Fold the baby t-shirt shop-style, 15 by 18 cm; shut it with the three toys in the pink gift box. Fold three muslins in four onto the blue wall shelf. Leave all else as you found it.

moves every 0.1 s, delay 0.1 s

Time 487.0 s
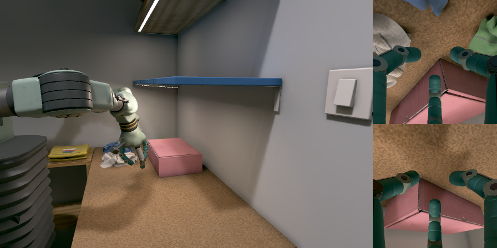C510 R454575462513593535446477581043t500469646i525515646m475514646e435508373 L429577558520598502514495599042t500530646i525486646m475486646e347518564

R483494531500489497500t500501501i500500501m500500501 L488493490507510505500t500499500i501500501m500500501
R483494536500489498500t500503499i495498499m504497499 L489494490506510506500t500497499i496502499m504502499
R482494542500488498500t500501501i500500501m499500501 L491493490505509507500t500498501i501500501m500500501
R482495547500488498500t500503499i496498499m504498499 L491493490504508508500t500498500i496502499m504502499
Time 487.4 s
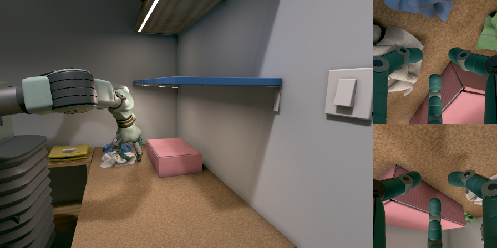C510 R448574474511593536434480573039t500472646i524514646m477513646e434507383 L425575554514599509528487595038t500528646i523487646m477487646e347516564

R482495552501487498500t500501501i501500501m499501501 L493492490504508508500t500499501i501499501m499499501
R482495555501486499500t500503499i496498499m504498499 L495492491503508508500
R483495554501487499500t500499501i501500501m499501501 L497492492502507507500
R486495549501488499500t500500501 L498493493501505506500
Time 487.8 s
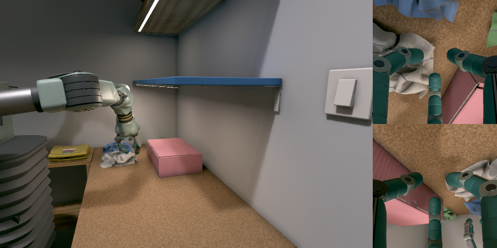C510 R441572494506592538423481560035t500474646i522513646m478513646e430508402 L422573551505599513539486591035t500526647i522487646m478487646e350512562

R490496536501491499500t500499501i502501501 L498494495501503505500
R493497523501494500500 L499496496501502504500
R496497510
L500498498500501500500
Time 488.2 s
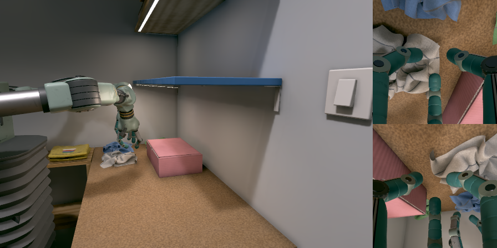C510 R437571510501592538415481549036t500474647i522513647m478513647e423511418 L421571550499599514545488588037t500526647i523487647m477487647e354510561

R499498499
L499498499
hold
L498498497500499500500
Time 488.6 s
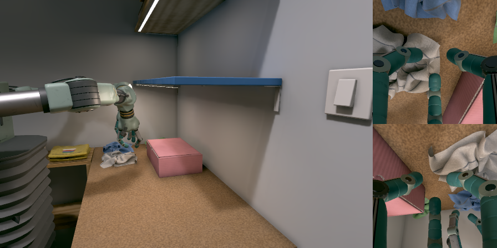C510 R437571511501592539415480549036t500474647i522513647m478513647e423511418 L421571550499599514546488588037t500526647i523487647m477487647e354510561

R499500499500499499500 L497499494500497500500
R499501499500498499500 L495500488499493499500
R499503499499497499500 L492502481498489499500
R500504499499496499500t500501500 L490503475497485498500
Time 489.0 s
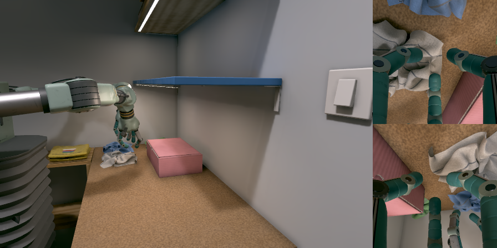C510 R437572511501592538414481547036t500474647i522513647m478513647e422511419 L420572546499599513538489592037t500526647i523487647m477487647e353510561

R500505500499495498500 L488504471496483498500
R500505500499494498500 L487504470496482499500
R500505500499494498500 L487504469496481499500
R500505500499494498500 L487504468496481499500i499501500m501501500
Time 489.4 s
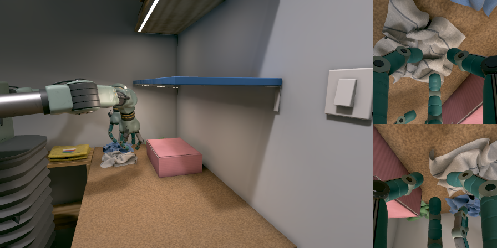C510 R437574511501593537411484542035t500475647i522513647m478513647e422513420 L416573536498600508519492598037t500526647i523487647m477487647e353513562

R500506500499494498500 L487504468496481499500
R500505500499494498500 L487504469496481499500
R500505500499494498500 L487505469496481500500
R500505500499495498500i499500500m501499500 L487504468496481500500
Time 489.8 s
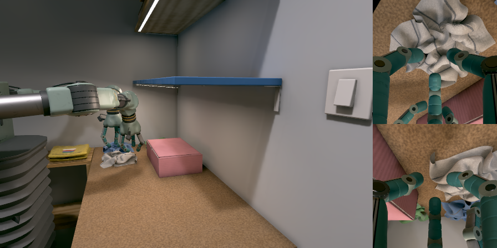C510 R438577512500593536407487535035t500475647i522513647m478513647e421514422 L411576525499600503493497600035t500526647i522487647m478487647e353516562

R499506500499495498500 L487504468496481500500
R499505500499494498500 L487504469496482500500t500499500e505509498
R500504500499494498500 L488504472496483501500e506508498
R500503500499496499500 L490503477497486501500e506505498
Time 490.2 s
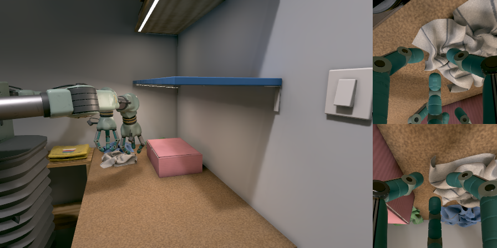C510 R438579512499594534404489528034t500475647i522513647m478512647e419516424 L406578513498600497470502595035t500526647i522488647m478488647e355520561

R500502499499497499500 L493502483498490501500e504506498
R499501499 L496500490498494500500
L498499495
hold
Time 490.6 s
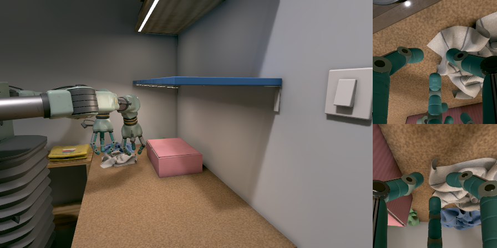C510 R438580513499594533403491524034t500475647i522513647m479512647e418517425 L404579507498600494458505591034t500525647i522488647m478488647e356522561

hold
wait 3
R499498497
L500499500
hold
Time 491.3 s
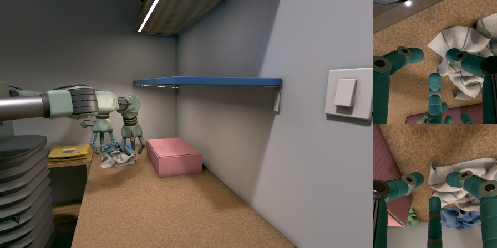C510 R438581513499594533403491524034t500475647i522513647m479512647e418517425 L404579507498600494458505591034t500525647i522488647m478488647e356522561

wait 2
Lm501500500
R498499499500497499500 L499499498501498500500
R498499499500494498500t500501500 L499500498501495500500t500499500i499501500
R499500500501489496500 L499501498501490500500t500495498i494503498m505503498
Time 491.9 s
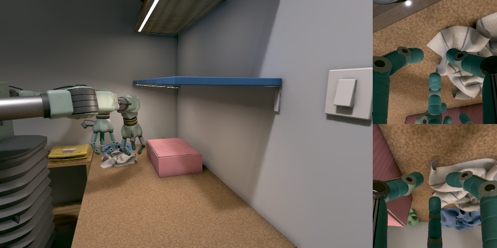C510 R438580513499594533403491522034t500475647i522513647m479512647e418517426 L404579507498600494456504590034t500525647i522488647m479488647e356522561

R500500500501485494500 L500503498501486500500t500498500i498501500m502501500
R500501500500484494500 L500504498501485500500t500497499i496502499m504502499
R499502500500485495500 L500504498501486499500t500502501i501499501m498499501
R499503500500487495500i499499500 L500505499501488499500t500499500i498501500m501501500
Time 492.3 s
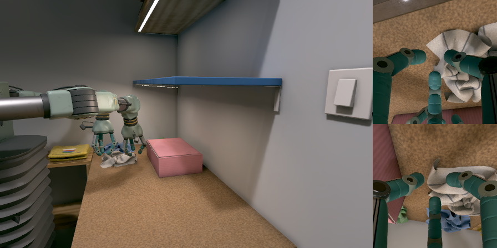C510 R439581513499594533400497506034t500475647i522513647m479512647e418517426 L405581507499600495443503582027t500522646i519489646m482489646e357524560

R499503500501489496500 L500505499501491499500t500500501i501500501m499500501
R499503500500491497500 L500505499501492500500
R499503500500493497500 L500505498501493500500
R499503500500494498500 L499505499501495500500
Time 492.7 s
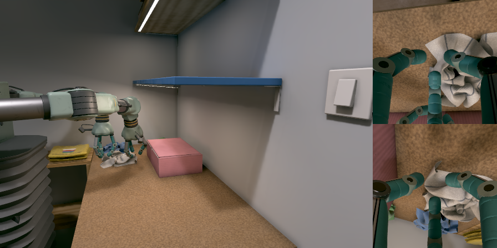C510 R439583514499594533400502491033t500476647i521512647m479512647e417519427 L405583507500600496433503574027t500522647i519490647m481489647e357526560

R499504500501495498500 L499505499500496500500
R498504500501496499500 L499505499500497500500
R498504500500497499500 L499505499500497500500
R499503499 L499505499
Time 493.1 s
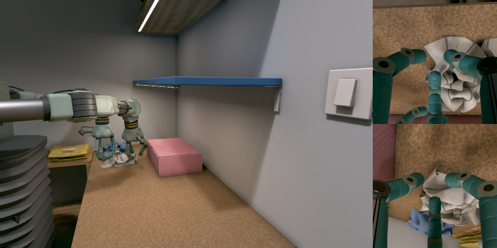C510 R439585515499594534401505484033t500476647i521512647m479512647e416520428 L405586507500600497428503570028t500522647i519490647m481489647e357528560

R499504499 L499505499
R499504499500500499500 L500505499
R498504499 L500505498
R498504499 L499505498
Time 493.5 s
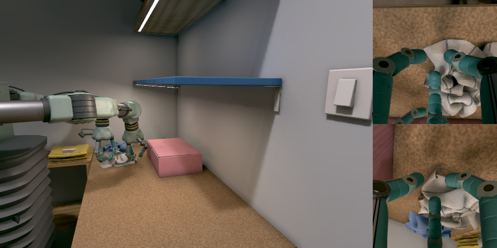C510 R439587515499594533402505482033t500476647i521512647m479512647e416522429 L405588507500600497427503568028t500522647i519490647m481489647e357529560

R498505499 L499505499
R498505499 L499505499
R498505499 L499505499
R499505499 L499505499
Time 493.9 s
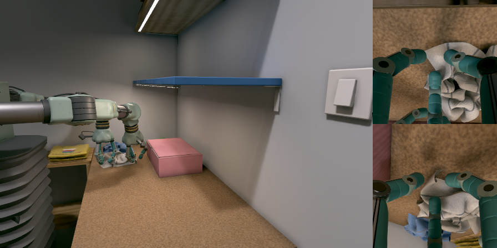C510 R438589515499594533402505482033t500476647i521512647m479512647e415523430 L405591507500600497427503569028t500522647i519490647m481489647e357530560

R499505499 L499505499
R499503498 L500503499
R498501498 L500501499
hold
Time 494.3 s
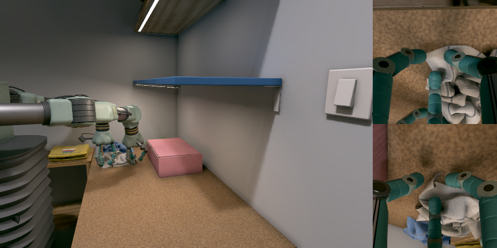C510 R438592516499594533402505482033t500476647i521512647m479512647e415525430 L405593507500600497427502568028t500522647i519490647m481489647e357532560

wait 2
L499499499
R499499498501500500500 L499500499
R499500498 L499501499
R499501498502500500500 L499502499
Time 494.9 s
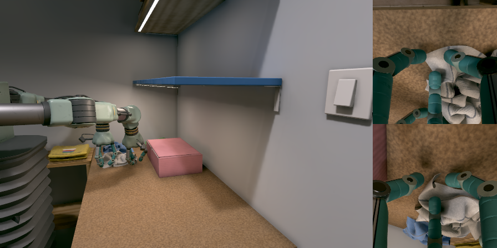C510 R438592516499594534402506482033t500476647i521512647m479512647e415525430 L405593507500600497427503569028t500522647i519490647m481489647e357532560

R499502498 L499502499
R500501498502500500500 L499502499
R499501498
R499499498 L499500499
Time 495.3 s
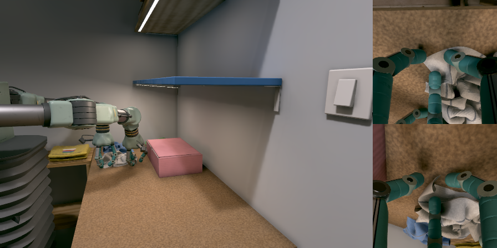C510 R439593516499593536402506482033t500476647i521512647m479512647e416526429 L405595507500600497427503568027t500522647i519490647m481489647e356533560

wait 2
R499499498
L500500498
R499500499
hold
Rt500503499i498499499m502499499 L499501499t500497499i497502499m503502499
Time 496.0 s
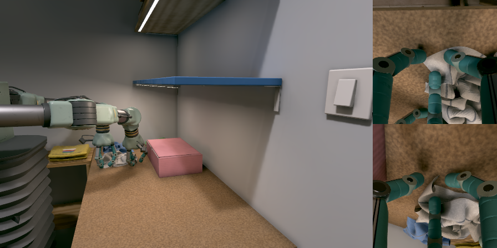C510 R439593516499593536402506482032t500476647i520512646m479512647e416526429 L405595507500600497427502568028t500522647i519490647m481489647e357533560

R499500499t500506498i494496498m507496498 Lt500494498i492504497m507504497
Rt500510496i490494495m511494495 Lt500491497i489506495m510506495
R499500498t500509496i489494495m511494495
Rt500509497i489494495m510494495 Lt500492497i491505496m509505496
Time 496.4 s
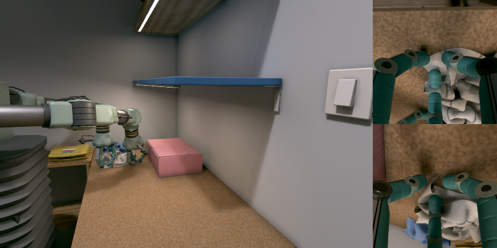C510 R439594516499593536402506482020t500481645i515509644m484509645e415527429 L405595507500600497427502568015t500517645i512493644m487493644e357533560

R498500498t500495502i505503503m495503503 Lm506503498
Rt500498502i503501503m498501503 L499499499t500498500i498501500m503501500
Rt500501501i500500501m501499501 L499500499t500508504i509494505m491495505
Rt500497502i506503503m495503503 L500501499
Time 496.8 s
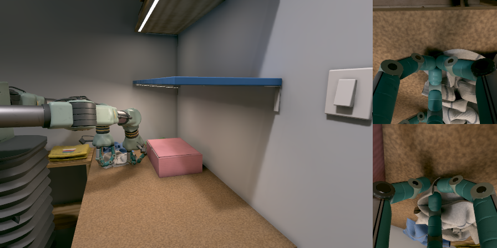C510 R439594516499593536402506482014t500484645i512507644m487507644e415527429 L405595507500600497427502569002t500511643i507497642m493496642e356533560

Rt500495502 L499498499t500508503
Ri506504503 Lt500508503i505497501m495497502
Lt500508503i503499501m496497502
Ri504503502 Lt500507503i501500500m497497502
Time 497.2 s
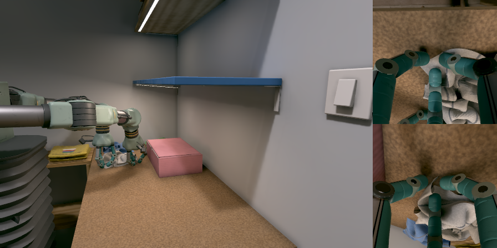C510 R439594516499593536402506482021t500481646i514508645m483510647e415527429 L405595507500600497427503569016t500515645i515491646m486492646e356533560

Ri505503502 Lt500507503m497497502
Rt500501500m501500500
hold
R498500498i505503502 L499501499t500507502
Ri506504503 Lm497497501
Rt500502499i500500501m503498498 Lt500500501i498501499m502501499
R499501499t500506498i495498499m507495497 Lt500495499i493504497m507504497
Rt500509497i491495496m511493495 Lt500491496i488507494m512507494
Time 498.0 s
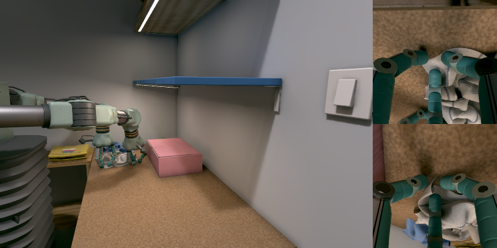C510 R438594516499593536402506482020t500481646i514508645m484510646e415527429 L405595507501600497427503569020t500518646i516491646m485491646e357533560

R499500499t500507497 Lt500490495i488507493m513507493
Rt500507497i491495495m509495495 Lt500490495i488507493m512507493
R499498498t500501500i499500500m501499500 L499500499t500494498i493504496m508504496
R499499498t500499501i502501502m498501501 L499500499m507503497
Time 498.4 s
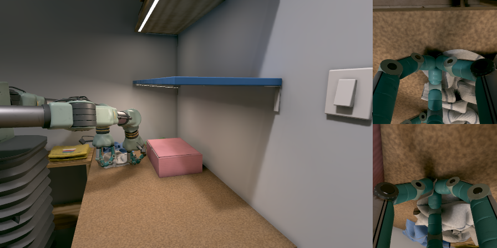C510 R439595516499593536402506482002t500489644i506504642m493504643e415527429 L405596507500600497427502568000t500509642i506497641m494497642e357533560

Ri504502502m497501502 L499500499t500496499i494502498m506503498
Rt500499501i503501502 L499501499t500498499i496501498m504502498
R498500499 Lt500499500i497501500m503501499
Lt500501501i500500501m501500500
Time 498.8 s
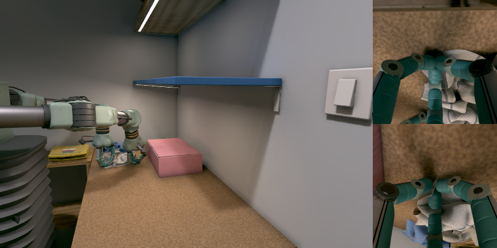C510 R439595516499593536402506482006t500487645i509505644m491505644e415528429 L405596507500600497427503568000t500508643i507497643m494497643e356533560

Ri500500501 Lt500502502i501499501m499499501
Ri501501501m499501501 Lt500503502i502498501m498499501
Ri502502501m498501501 L499501499t500503502i502498501m497499501
R499500499t500499501i503502502 L499500499i502498502m497499502
Rm498501501 Lt500504503i502498502m497498502
L499501499i503499502
hold
R498501499t500503499i499500500m503498499 L499501499t500502501i499500500m501500500
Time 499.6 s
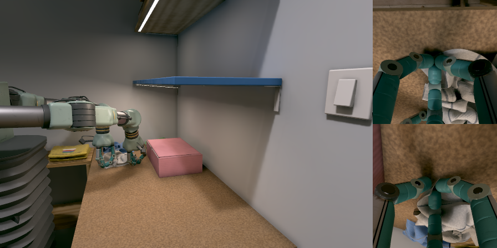C510 R439595516499593536402506482009t500486646i509505644m489507646e415528430 L405595507501600497427503569003t500509644i509495645m492495645e356533560

Rt500505498i496498499m507496497
Rt500509495i491495495m512493493 Lt500499500i496502498m504503498
Rt500513493i486492491m516491490 Lt500495498i491505495m509505495
R498500498i488493492m513493492 L499500499t500492496i489507493m511507493
Rt500511495i490494494m512492493 Lt500493497m510506494
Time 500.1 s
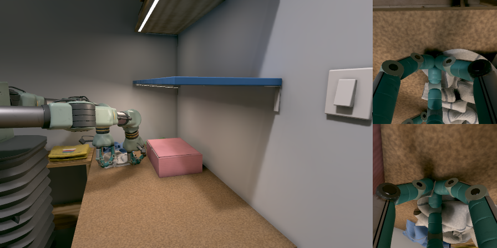C510 R439596516499593536402506482000t500489645i505503643m494504643e415528430 L405595507500600497427502568000t500508644i507496644m494496644e356533560

R498500498t500517490i483490487m518488486 Lt500488494i485509489m516509489
Rt500519489i481488485m521487483 Lt500488493i484509488m517509488
R498501498t500520488i480488484 L500501499t500484490i479511484m521512484
Lt500483490i478512483m522512483
R499498498500500500500m522486482 L499499499t500503503i502498503m498499503
Lt500501503i501499503m499499503
Lm500500503
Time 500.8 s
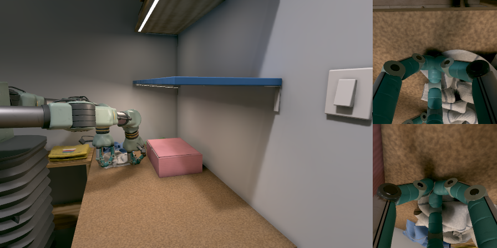C510 R439596516500593536402506482000t500490645i504503643m494505644e415528430 L405595507500600497427503569000t500507644i506496644m494497644e356533560

Lt500498501i498502501m502501501
Lt500497501i496502501m503502501
Rm521486483 Lt500496500m504503500
Rt500513493i487492491m514490490 L499501499t500495500i494503500m505503500
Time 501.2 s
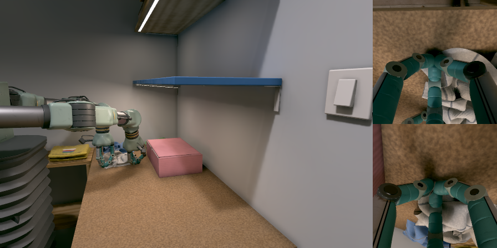C510 R439595516499593536402506482000t500490645i504503643m494505644e415528430 L405595507501600497427503569000t500507647i507496647m494496647e356533560

Rt500508496i494496496m508494495 L499501500i495503499m504502499
L499500500t500505498i504498498m495497498
L499498500t500504497i502499497m497498497
L499497499t500505497i504498496m495498497
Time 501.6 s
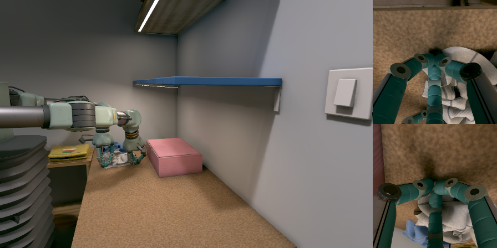C510 R439595516499593536402506482000t500489645i505503643m494505644e415528430 L405594507501600497427503569000t500508648i507496649m493496648e356533560

L499495498t500503500i502498500m497499500
Ri493495496 L499495498t500507501i507496501m493496501
Ri493496496 Lt500503501i503498501m497498501
L499497498t500507500i507496500m494496500
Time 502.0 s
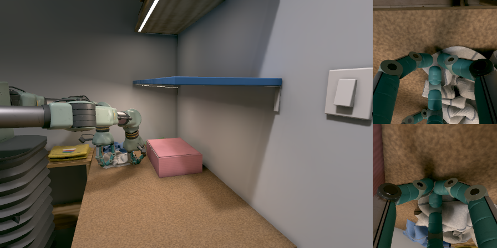C510 R439595516499593536402506482000t500489645i505503643m494505644e415528430 L405594507500600497427503568010t500513646i511494646m489494646e356532560

L499497498t500502500i502499500m498499500
L500497498t500507500i507496500m494496500
L500497498t500503500i502499500m498499500
Lt500507500i507496500m493496500
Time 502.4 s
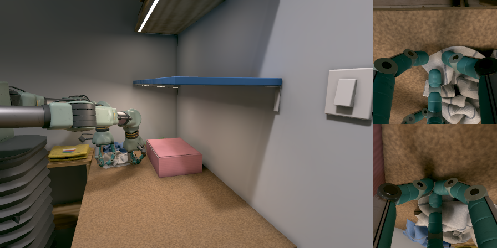C510 R439595516499593536402506482000t500489645i505503643m494505644e415528430 L405593507500600497427503568021t500519647i516491646m484491646e357532560

L500498497t500502500i502499500m498499500
Lt500505500i505497500m495497500
Lt500503500
hold
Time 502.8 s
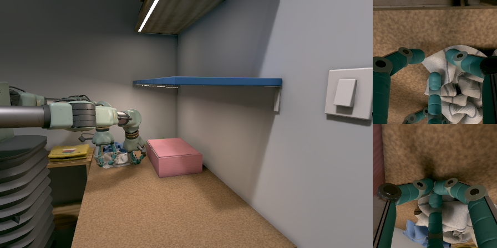C510 R439595516499593536402506482000t500489645i505503643m494505644e415528430 L405593506500600497427503568032t500525647i521488646m479488646e357532559

hold
hold
Lt500499500i499501500m501501500
L500498499501497500500
L502498500503494500500
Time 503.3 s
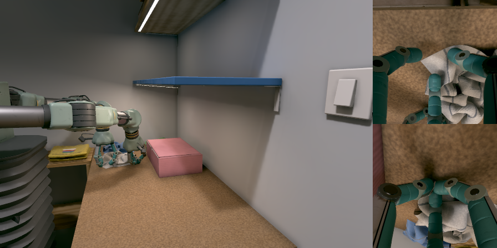C510 R439595516499593536402506482000t500489645i505503643m494505644e415528430 L405593506500600497427502568037t500527647i523487646m477487646e357532559

L504499501504490500500t500496499i495503499m505503499
L504500501505489501500t500499500i499500500m501500500
L504501501504490501500t500496499i496502499m504502499
L503501501503492500500t500501501i501499501m499499501
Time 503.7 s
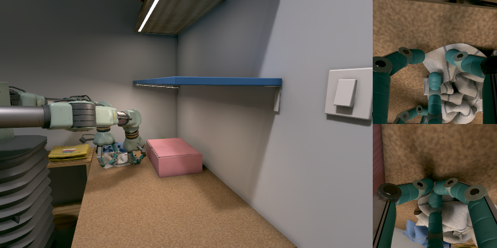C510 R439595516499593536402506482000t500489645i505503643m494505644e415528430 L406593507500600502419499559031t500524646i520488646m480488646e360532558

L502502500502494500500
L500502499
L500503499501499500500
L500504499
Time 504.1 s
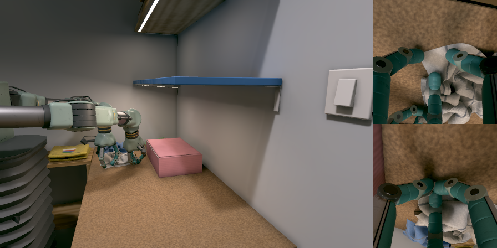C510 R439595516499593536402506482000t500489645i505503643m494505644e415528430 L407594507499600504415497553033t500525647i521488647m479488647e361533557

L499504499m499500500
L499498499
L499498500
hold
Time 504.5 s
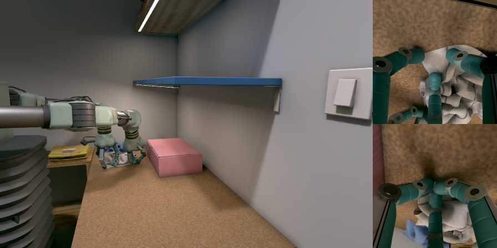C510 R439595516499593536402506482000t500489645i505503643m494505644e415528430 L408595507499600504415497553033t500525647i521488647m479488647e362533557

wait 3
Li501500500
L499500499
hold
L499501499
Lt500498500i500501500m501501500
L499502500t500495498i495503498m505503498
Lt500492497i491505497m510505496
L499501500
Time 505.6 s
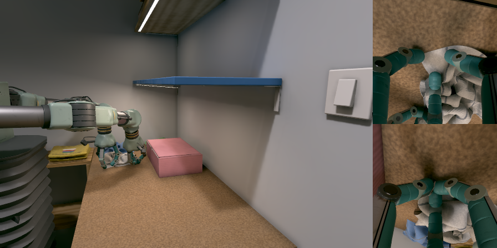C510 R439595516499593536402506482000t500489645i505503643m494505644e415528430 L408595507500600504415497553028t500522646i519489645m481489646e361533557

Li496503499m504502498
L499500499t500500501i500500501m500500501
L499501499i502499501m498499502
L499502499t500502501i503498502m497499502
hold
Lt500502501
Li504498502m497499501
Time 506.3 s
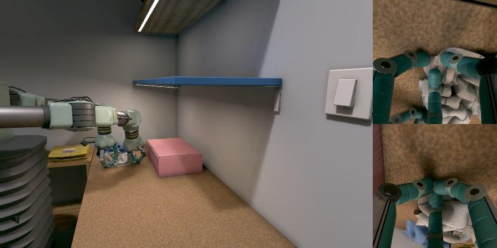C510 R439595516499593536402506482000t500489645i505503643m494505644e415528430 L407595508500600504415497553016t500517645i513492644m487492644e361534557

L499501499t500502502m496498502
Lt500504502
Lt500500501i500500501m501501500
Lt500496499i495503499m506504498
Lt500492496i490506495m511507494
Lt500489495i486508493m514508492
Lt500490495i488507493m512507493
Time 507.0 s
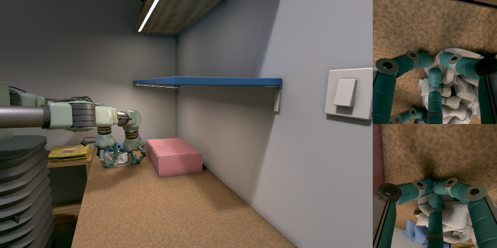C510 R439595516499593536402506482000t500489645i505503643m494505644e415528430 L407596508499600504415497553008t500514644i510494643m491495643e361534557

Lt500494498i491504496m509504496
L500500499t500496499i493503497m507502497
L500501499t500497500i494502498m506501498
Lt500499500i496501499m504500499
Lt500501501i498500501m502499501
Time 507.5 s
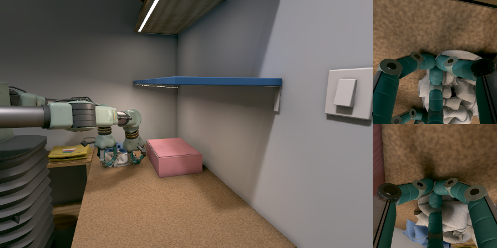C510 R439595516499593536402506482000t500489645i505503643m494505644e415528430 L407596508499600504415497553001t500510643i508497642m493498642e361534557

Lt500502501i500499501m500498501
Lt500501501m501499501
L499502499i499499500
Lt500499500i498500499m503500499
L499501499t500495498i492503496m508503496
Lt500491496i488506493m513505492
Lt500487493i483509488m518508488
Lt500485492i481510486m520510486
L500502499t500485491i479511485m521510484
Lt500484491m521511484
hold
L500501499
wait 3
